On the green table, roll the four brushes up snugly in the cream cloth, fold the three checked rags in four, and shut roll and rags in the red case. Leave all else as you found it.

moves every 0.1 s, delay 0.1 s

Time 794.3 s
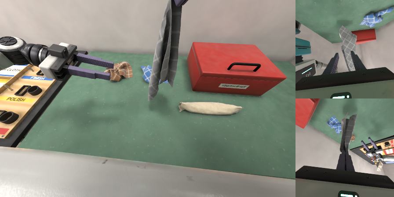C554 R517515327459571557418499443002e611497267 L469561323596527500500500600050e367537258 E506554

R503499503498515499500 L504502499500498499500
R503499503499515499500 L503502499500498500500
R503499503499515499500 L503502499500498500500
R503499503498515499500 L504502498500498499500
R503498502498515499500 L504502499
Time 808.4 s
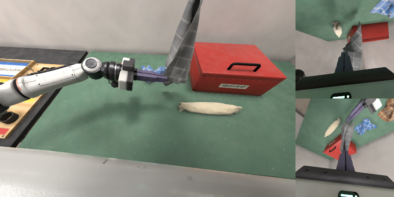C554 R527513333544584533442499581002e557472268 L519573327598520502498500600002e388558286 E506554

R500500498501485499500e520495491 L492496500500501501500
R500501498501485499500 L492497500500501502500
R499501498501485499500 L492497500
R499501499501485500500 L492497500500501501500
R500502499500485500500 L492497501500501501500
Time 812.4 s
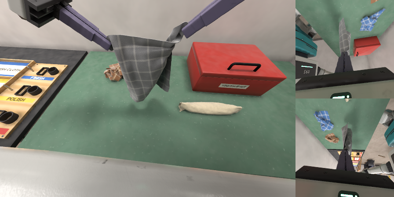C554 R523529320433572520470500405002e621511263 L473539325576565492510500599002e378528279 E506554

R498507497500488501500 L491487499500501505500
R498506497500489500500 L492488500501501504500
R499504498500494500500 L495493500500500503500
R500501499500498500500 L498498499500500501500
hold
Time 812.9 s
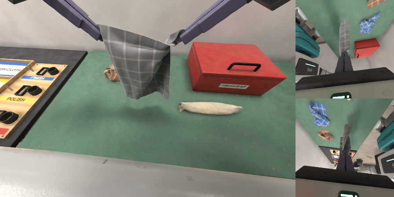C554 R522532319430571509488500401002e620514267 L469533325571570492511500599002e380524281 E506554

hold
hold
hold
hold
hold
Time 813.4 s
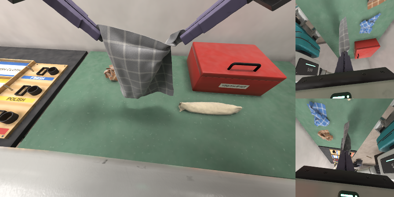C554 R522532319430571508489500401002e620514267 L469532325570571492511500599002e380524281 E506554

hold
hold
hold
hold
hold
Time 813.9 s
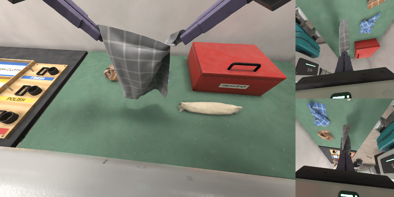C554 R522532319430571508488500401002e620514267 L469533325570571492511500599002e380524281 E506554

hold
hold
hold
hold
hold
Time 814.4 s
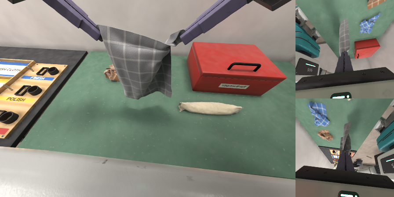C554 R522532319430571508488500401002e620514267 L469533325570571492511500599002e380524281 E506554

hold
hold
hold
hold
hold
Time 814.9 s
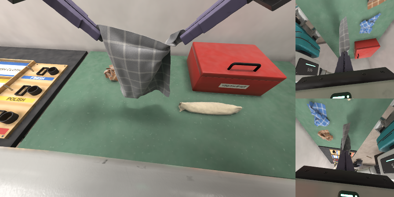C554 R522532319430571508488500401002e620514267 L469533325570571492511500599002e380524281 E506554

hold
hold
hold
hold
hold
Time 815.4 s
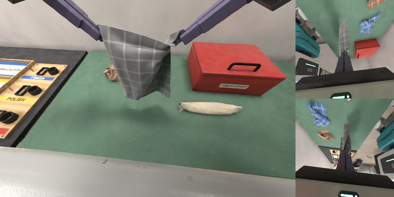C554 R522532319430571508488500401002e620514267 L469533325570571492511500599002e380524281 E506554

hold
hold
hold
hold
hold
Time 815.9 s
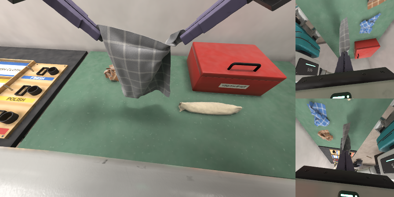C554 R522532319430571508488500401002e620514267 L469533325570571492511500599002e380524281 E506554

hold
hold
hold
hold
hold
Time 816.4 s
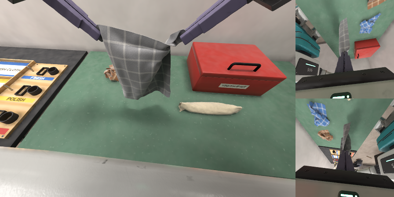C554 R522532319430571508488500401002e620514267 L469533325570571492511500599002e380524281 E506554

hold
hold
hold
hold
hold
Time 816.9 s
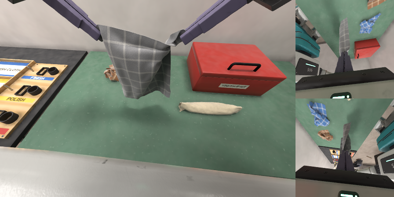C554 R522532319430571508488500401002e620514267 L469533325570571492511500599002e380524281 E506554

hold
R500500500495505500500
R500501500490510501500 L500500500500500501500
R500500500488512501500
R500500500488512501500e499491497 L500500501500500501500
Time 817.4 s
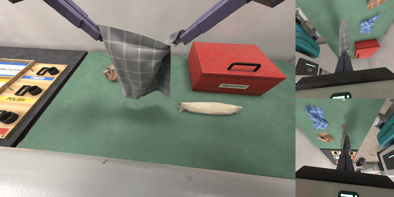C554 R522533319430571508479490403002e620514267 L469533325570571492511500599002e380524281 E506554

R500500500488512500500
R500500500489513501500 L500500500500500501500
R500500500489513501500
R500500500488512501500 L500499500500500501500
R500500500488512501500
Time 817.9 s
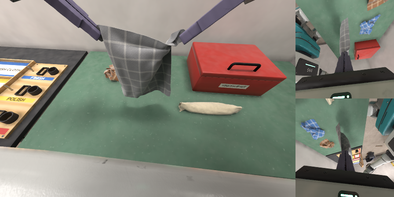C554 R522532319431572509457470415002e620510265 L469533325569572492511500599002e380523282 E506554

R500500500488512500500 L499500500500500501500
R500500499488512500500
R500500500488513501500 L500500500501501501500
R500500500488513501500 L500500500
R500500500488512501500 L500500500500500501500
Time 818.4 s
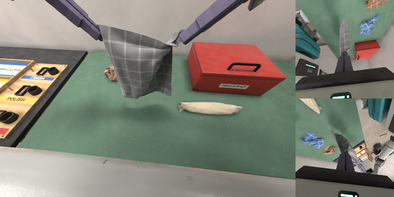C554 R522533319433573508439452437002e619508265 L469532325567574492512499599002e381523282 E506554

R500500500488512501500
R500500500488512500500 L500500500500500501500
R500500500489513500500e498492497
R500500500489513500500 L499500500500500501500
R501500500489513501500 L499500500500500501500
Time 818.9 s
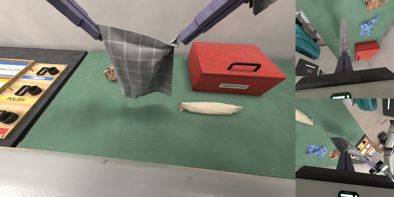C554 R522532319434575508428440465002e618505264 L468532325566575493511500599002e381522283 E506554

R501500500489513501500 L500500500500500501500
R500500500489513500500 L501500500500500501500
R500500500489513500500
R500500500489513500500 L499500500500501501500
R500500500489513500500
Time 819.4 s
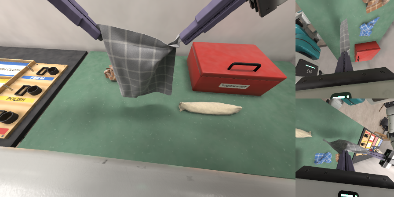C554 R522532319436576508424436497002e618503263 L468532325565576493511500599002e382522283 E506554

R500500500489513500500e498492497 L500500500500500501500
R500500500489513501500
R500500500489513501500 L500500500500500501500
R501500500489513500500 L500500500500500502500
R501500500490513500500
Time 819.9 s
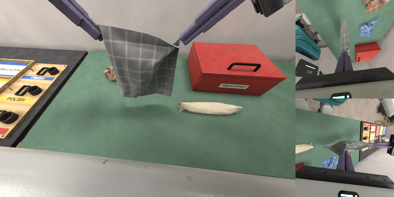C554 R522533319437577508427438529002e617500263 L468532325563577492511500599002e382521283 E506554

R500500500490513500500
R500500500489513500500 L499500500500500501500
R500500500489513500500e496492498
R500500500489513501500
R500500500490514501500 L500499500501500501500
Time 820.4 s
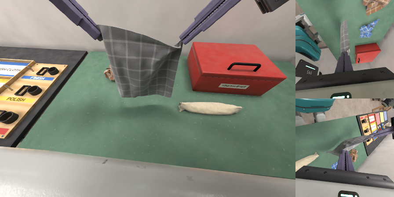C554 R523533319439579507438447558002e615497262 L468532325562578493511500599002e383521284 E506554

R501500500490514500500
R501500499490513500500 L500500499500501501500
R500500500490513501500
R500500500490514501500e497492496 L500500500500500501500
R501500500490514500500
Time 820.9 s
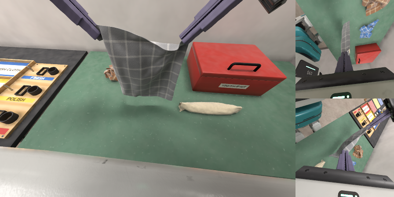C554 R523533319440580507457460581002e614494260 L468532325561579493512500599002e383520284 E506554

R501500500490514500500e498497500 L500500500500500501500
R500500500490514500500e500502503 L500500500500500501500
R501500500490514501500 L500500500500500501500
R501500499490513501500 L499500500
R500500500489513500500 L499500500500500501500
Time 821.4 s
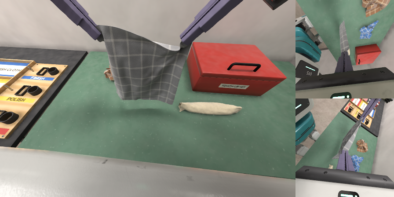C554 R523533319441581508481477596002e613493260 L468533325559580493511500599002e384520285 E506554

R500500500489514500500
R500500500490514500500e500502501 L500500501500500501500
R501500500491514501500 L500499500
R501500500491513501500 L500499500500500501500e500497499
R500500499494507500500 Le499497498
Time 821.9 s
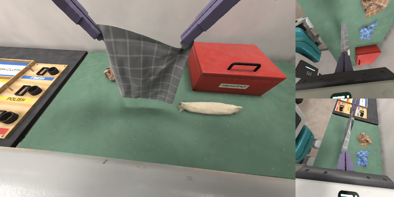C554 R523533319443582507507496600002e612492260 L468532325558581493511500599002e384519285 E506554

R500500500498502500500
hold
R500500500
hold
hold
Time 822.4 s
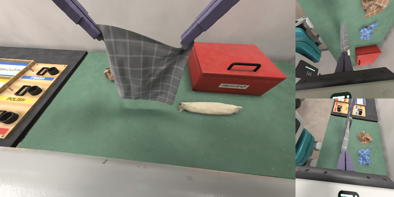C554 R523533319443582506511500599002e612491260 L468532325557582493511500599002e384518285 E506554

hold
hold
hold
hold
hold
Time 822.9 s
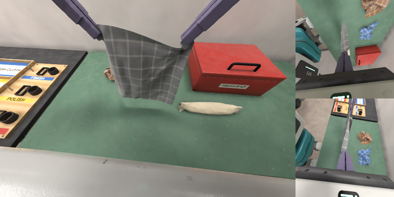C554 R523533319443582507511500599002e612491260 L468532325557582493511500599002e384518285 E506554

R498501503500500502500 L498502502501501502500
R496502506500500504500 L495504505501501505500
R495503507500501504500 L495505507501500506500
R495503506500501504500 L495504507501500505500
R495503506501500505500 L494504506501500505500
R495503506501500505500 L495505506500500506500
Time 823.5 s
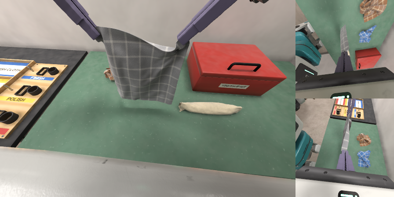C554 R521534321438578507512500599002e613493262 L465534328551586494512500599002e386517286 E506554

R495503506501500505500 L495505506500500506500
R495502506500500505500 L494504506501500505500
R494502506500500505500e503512507 L494504506501500505500
R495502507501500504500e503513507 L495504506501500506500
R496503507501500505500 L495504507501500506500
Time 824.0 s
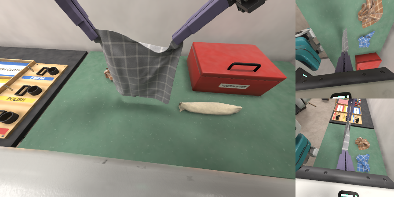C554 R518535325431572508511500599002e614498264 L462536331542590495512500599002e389515289 E506554

R495502506500500505500 L494504506501500505500
R495503506500501505500 L495504506501500505500
R495503507501501504500e502511505 L494504507501500505500
R495503506501500504500e502513506 L495504506501500505500
R495502506500500505500e502513506 L495504506501500506500
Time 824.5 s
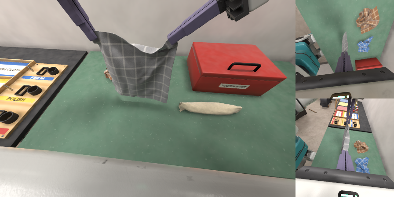C554 R516537328426566509512500599002e615504267 L459538335533594497511500599002e392513291 E506554

R495502506500500505500 L494504506500501506500
R496503506501500505500 L494504507500500505500
R495502506501500505500 L495504506501500505500e504494501
R495502506500500504500e500510505 L495503506501500505500e504491499
Re500508504 L497502504501500503500
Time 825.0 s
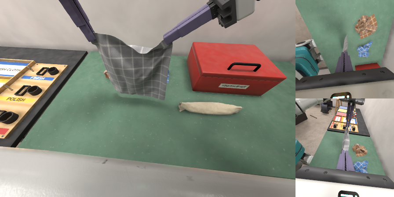C554 R513538331420559509511500599002e616509269 L456541338523597497512500599002e395511292 E506554

R499501501500500501500
hold
R500500500
hold
hold
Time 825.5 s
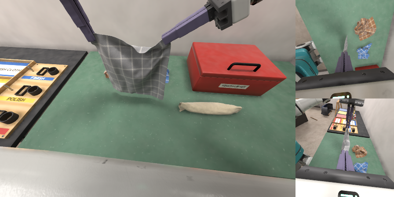C554 R512539332419557509511500599002e616512271 L456541339520598498512500599002e395510292 E506554

hold
hold
hold
hold
hold
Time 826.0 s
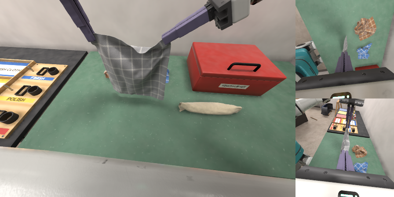C554 R512539332419557509511500599002e616512271 L456541339521598498512500599002e395510292 E506554

hold
hold
hold
hold
hold
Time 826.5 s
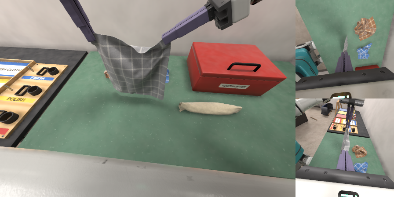C554 R512539332419557509511500599002e616512271 L456541339521598498511500599002e395510292 E506554

L499500500
L498500500
L496500500
L495500501
L495500501
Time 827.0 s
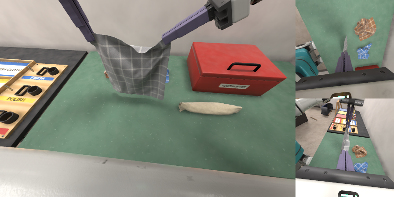C554 R512539332419557509511500599002e616512271 L455541339521598498511500599002e395510292 E506554

L496500500
L496500500
L496500501
L495500501e498496497
L495500500e498494496
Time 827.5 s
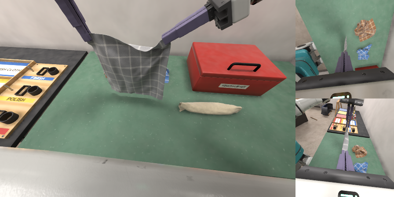C554 R512539332419557509511500599002e616512271 L452542339521598498512500599002e394510291 E506554

L496499500e498495496
L496500501
L495500501
L495500501
L495500500
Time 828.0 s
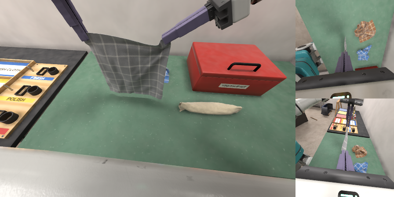C554 R512539332419557509511500599002e616512271 L450541340521598498512500599002e393509289 E506554

L496500500
L496500501
L495500501
L496500500
L497500500
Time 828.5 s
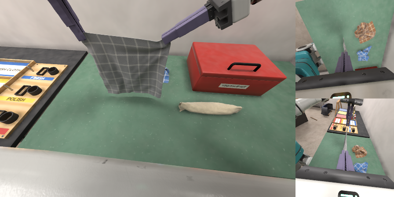C554 R512539332418557509511500599002e616512271 L447541340521598498512500599002e392509289 E506554

hold
hold
hold
hold
hold
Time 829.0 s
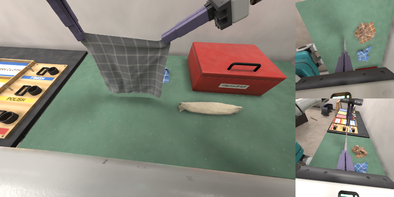C554 R512539332418557509511500599002e616512271 L447541340521598498512500599002e391509288 E506554

hold
hold
hold
R500501500 L499501500
R498505501 L497506500500500502500
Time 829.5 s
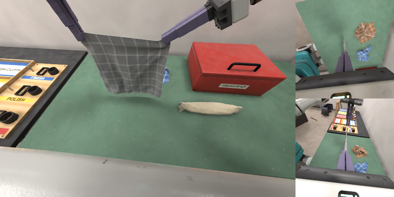C554 R512539332418557509511500599002e616512271 L447541340521598498512500599002e391509288 E506554

R496510501 L495511501500500503500
R495513501 L494513501500500503500
R495513501 L494514501500500503500
R495512501 L495514501500500504500
R496512500500501499500 L495513500500500504500
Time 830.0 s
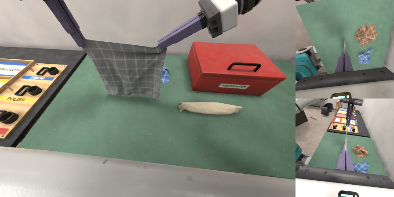C554 R509544333418557509511500599002e615514272 L445547340517599498511500599002e390511288 E506554

R498512497 L497512497
R499511494 L498510494499500501500
R499510493499500500500 L498509493
R500510493498500500500 L499510493499500500500
R500510493 L499510493e494502495
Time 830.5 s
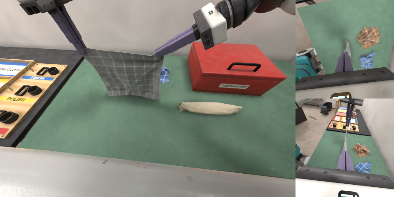C554 R508550331419558509512501599002e616516272 L443553338513599497511501599002e388514287 E506554

R500509493499500500500 L499510493498500500500
R500509493 L499509493
R500510493498500500500e503501497 L499510492
R499509490e502499497 L498508489499500500500
R498506487498500500500e504499495 L498506487498500500500
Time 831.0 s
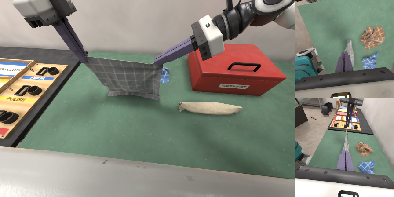C554 R508555327419558508512503599002e618517271 L443559334513599495511503599002e385516285 E506554

R499505485 L498505486497501501500
R499505485498500500500 L498505485
R499506485 L498505485498500500500
R498506485498499500500 L498505485498500500500
R498505486498499500500 L498506485498500500500
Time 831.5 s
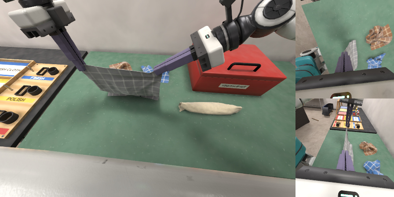C554 R507559319418557506512506599002e620518268 L442562327513599492511506599002e382518282 E506554

R499506485497500500500 L498506486498500501500
R499506485 L498505486497500501500
R499506486498500500500 L498506485
R499507486498500500500 L498508486498500500500
R499509486497500500500 L498509486497500500500
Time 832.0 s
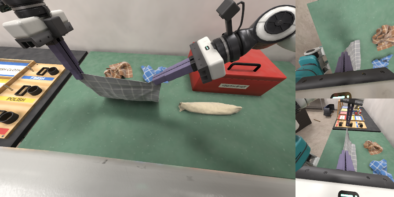C554 R506562311418557504512510599002e622518265 L441565319512599489511510599002e379520278 E506554

R499510487 L498510486
R499511486498500500500 L498510487497500500500
R498510486497500500500e501500498 L498510487497500500500
R499510487497500500500e502499497 L498510486497500501500
R499510486498499500500 L498510486
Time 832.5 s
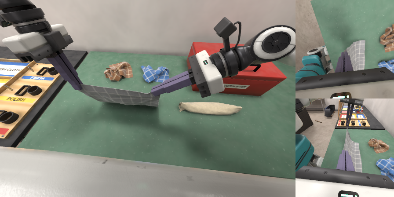C554 R505567304418557502512514598002e624520264 L440571311512598484511515598002e376523275 E506554

R499510486498500500500 L499510487498501500500e496502494
R499511487497500500500 L498510487497501500500e496502494
R498510487497500500500 L498510487497500500500e496503494
R499510487 L499510487e496503493
R499510487498500500500 L499510488498500501500
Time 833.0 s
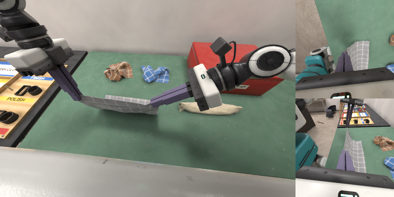C554 R504573296418557499512519598002e625521262 L439576304511597480511519598002e373525271 E506554

R499510488 L498510488
R499511489498500500500 L498510488498500500500
R499510488 L498510488498500500500
R499510488498500500500 L499510488498500500500
R499511488 L499510488498500500500
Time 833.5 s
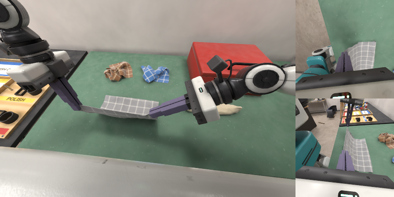C554 R503578290417556498512521597002e626522262 L438582297511597477511522597002e371527268 E506554

R499510488498499500500 L498511489
R499510488 L498511489498500500500
R499510488498500500500 L499510488
R499511488 L499510488498500501500
R499510489499500500500 L498509489
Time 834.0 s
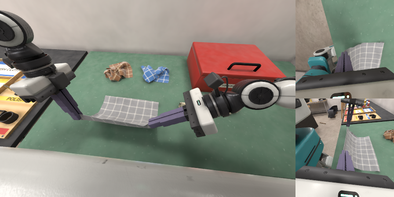C554 R503584283417556496511524596002e626524262 L438588291511596474511525596002e369529264 E506554

R499506493 L499506493
R500502498499500500500
hold
hold
hold
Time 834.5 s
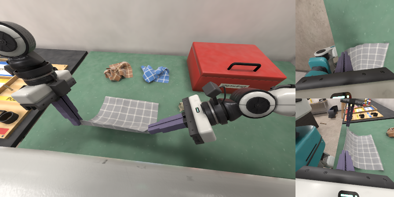C554 R502587280417556495511526596002e626525262 L437590287510596473511526596002e369530263 E506554

R500499497498500500500 L499499497497500500500
R499498494496500500500 L499498494495500500500
R499498492495500500500 L499498492495500501500
R499498492495499501500 L499498492495500501500
R499498492495499501500 L499499492495500501500
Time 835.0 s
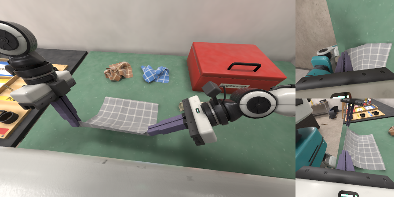C554 R502586278417555492511530595002e626525262 L437590285510594468511531595002e369530264 E506554

R500498493495500501500 L499499493495500501500
R499499492495500500500 L498498493495500500500
R499499492495500500500 L499498492495500500500
R499498492495500501500 L499498492495500501500
R500498492495500501500 L499498493495501501500
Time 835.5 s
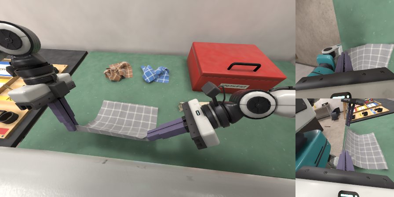C554 R501586274416553487511539591002e626527262 L437589281510591459510540591002e369530264 E506554

R500498493495500501500 L499498493495500500500
R499498493495499500500 L499498492495500500500
R499498492495499500500 L499498492495500501500
R499499493495500501500 L499498493495500501500
R500499496 L499499496
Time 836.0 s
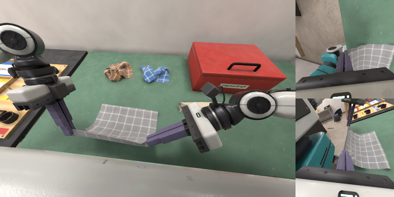C554 R501584270416551482510547588002e627528261 L436588277508587451510548587002e370531266 E506554

R500499499499500500500
R500500500
hold
hold
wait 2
R501491504502500500500e501490498 L501491504502500500500
